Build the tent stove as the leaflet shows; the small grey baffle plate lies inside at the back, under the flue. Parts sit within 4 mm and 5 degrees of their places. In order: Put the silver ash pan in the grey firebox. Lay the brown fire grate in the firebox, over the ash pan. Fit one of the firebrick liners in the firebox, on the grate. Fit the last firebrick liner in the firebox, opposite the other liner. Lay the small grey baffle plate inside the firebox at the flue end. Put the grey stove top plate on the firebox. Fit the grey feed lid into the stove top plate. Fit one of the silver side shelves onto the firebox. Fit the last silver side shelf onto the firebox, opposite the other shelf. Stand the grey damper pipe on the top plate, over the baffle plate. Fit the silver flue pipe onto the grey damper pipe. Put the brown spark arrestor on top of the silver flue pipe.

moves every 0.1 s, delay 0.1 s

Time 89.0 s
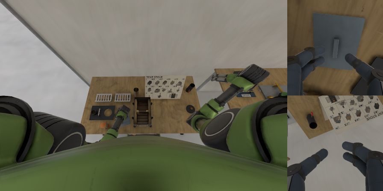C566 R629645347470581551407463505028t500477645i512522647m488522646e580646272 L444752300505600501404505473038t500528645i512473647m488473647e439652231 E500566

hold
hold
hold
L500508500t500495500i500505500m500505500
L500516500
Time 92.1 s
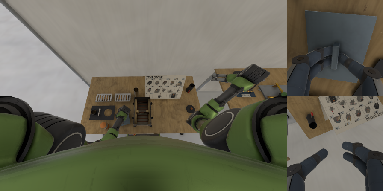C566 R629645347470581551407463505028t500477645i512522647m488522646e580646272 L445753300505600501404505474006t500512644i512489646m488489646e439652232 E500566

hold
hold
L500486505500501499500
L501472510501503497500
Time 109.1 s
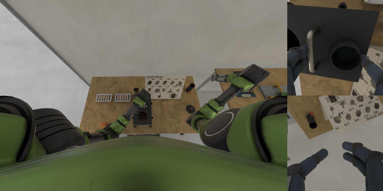C566 R629645347470581551407463505028t500477645i512522647m488522646e580646272 L496708328496599487500513599090t500554645i512447647m488447647e446653250 E500566

L497498498
L498498498
hold
L499497498497500500500
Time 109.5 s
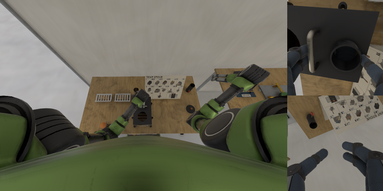C566 R629645347470581551407463505028t500477645i512522647m488522646e580646272 L496709328499599487501513599090t500554645i512447647m488447647e444654249 E500566

hold
L499497499
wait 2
L499499499499499500500t500481500i500515500m500515500
L499498499t500501500i500500501m500500501
L499497499t500501500i500498500m500498500
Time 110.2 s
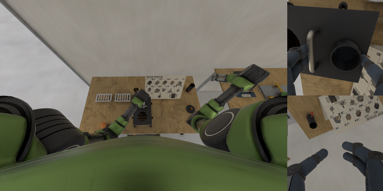C566 R629645347470581551407463505028t500477645i512522647m488522646e580646272 L496709328499599487500513599090t500554645i512447647m488447647e444654249 E500566

L499497499498500500500t500502500i500497500m500497500
Lt500503500i500497500m500497500
L499496499t500508500i500493500m500493500
L499487499t500510501i500491500m500492500
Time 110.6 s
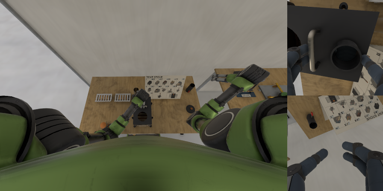C566 R629645347470581551407463505028t500477645i512522647m488522646e580646272 L496708328499599486500514599097t500557645i512443647m488444647e444654249 E500566

L499476499t500506501i500494500
L499468499
L499468499
L499478499
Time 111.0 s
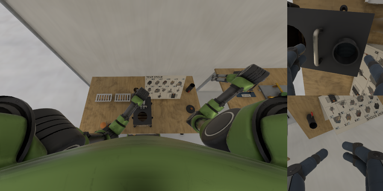C566 R629645347470581551407463505028t500477645i512522647m488522646e580646272 L496702328499599485500515599113t500566646i512436647m488436647e445653250 E500566

L499488499
hold
hold
hold
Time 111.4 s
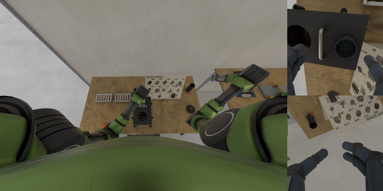C566 R629645347470581551407463505028t500477645i512522647m488522646e580646272 L496696328499599485500515599113t500566646i512436647m488436647e445653250 E500566

R500512496498501499500t500495500i500505500m500504500 L486497500498496499500
R501529492495502498500t500489500i500510500m500510500 L471494501497491498500
R502554487491502497500 L447488502495482497500
R502573483487502495500t500494500 L430483502494476496500
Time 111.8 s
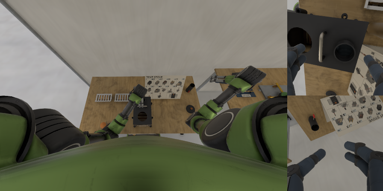C566 R629651346472583549407464507040t500471645i512528647m488528647e578647271 L490695328501599483495517598113t500566646i512436647m488436647e444653250 E500566

R502587479484500493500 L416479502493471495500
R502593477483499491500 L409478501493468495500
R502595476483496490500 L406477501495466495500
R503596476483494489500 L406476500496465495500
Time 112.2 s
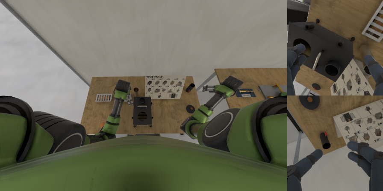C566 R631679339478592533405473513048t500467645i512532647m488532647e571650265 L464689329514597478464526590113t500566646i512436647m488436647e443654245 E500566

R502597476483492489500 L406475499498465495500
R502597476483490488500 L406475498499466496500
R501598478485490489500 L405475497500467496500
R501597481487490490500 L406474497502468496500
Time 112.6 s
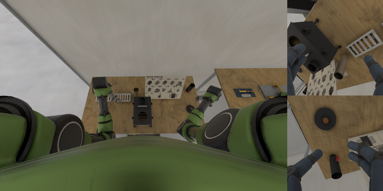C566 R632712331487598512401486508048t500467645i512532647m488532647e565652260 L434681329528595484434531568113t500566646i512436647m488436647e443654246 E500566

R501590487491493493500 L406473497503469495500
R501580492494495495500 L407473496505471496500
R500562497 L410474495505474496500
R500544498 L416475495506477497500
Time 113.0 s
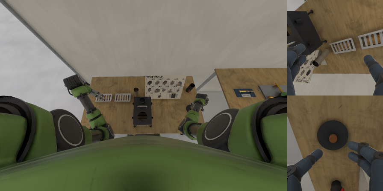C566 R633742326494600500400494501048t500467645i512532647m488532647e568651264 L403672329538593499416534543113t500566646i512436647m488436647e439653255 E500566

R499524499 L432479495505482498500
L449484495504487499500
L471491496
L487495498501497500500
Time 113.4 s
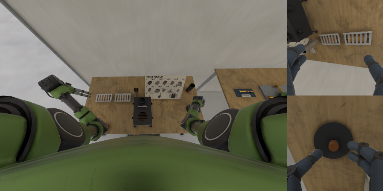C566 R633751326495600500400495500048t500467645i512532647m488532647e572649269 L382665328539591512410535527113t500566646i512436647m488436647e429651262 E500566

hold
hold
hold
hold
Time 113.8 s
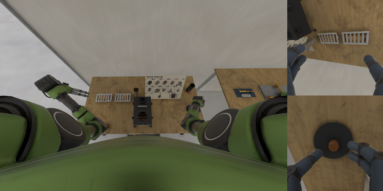C566 R633751326495600500400495500048t500467645i512532647m488532647e571649269 L380665328539591513410535526113t500566646i512436647m488436647e427651263 E500566

hold
R501506499t500504500i500496500m500496500
R502514499t500505500i500495500m500495500
R503519499i500495500m500495500
R502519499t500503499i500497499
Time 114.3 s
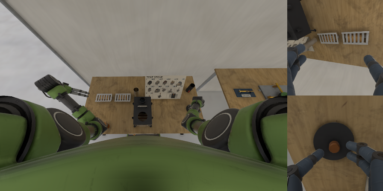C566 R633753326495600500400495500043t500470645i512529647m488530647e573649270 L380665328539591513410535526113t500566646i512436647m488436647e427651264 E500566

R502513499500499501500t500511497i500491498m500491498
Rt500503500i500497500m500498500
R500501499t500508499i500493499m500493499
Rt500495502i500504501m500503501
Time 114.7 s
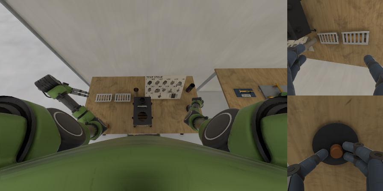C566 R634758326494600500400494499029t500477644i512523646m488523646e576647274 L380665328539591513410535526113t500566646i512436647m488436647e427651263 E500566

hold
hold
Rt500504500i500496500m500496500
Ri500495500
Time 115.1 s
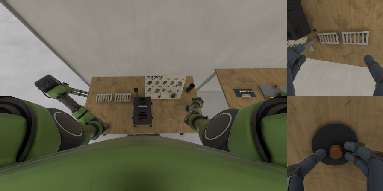C566 R633758326494600500400494499035t500473646i512525646m488525647e577647274 L380665328539591513410535526113t500566646i512436647m488436647e427651263 E500566

hold
Rt500505500i500496500m500495500
Rt500505500i500496500m500496500
Ri500496500m500496500
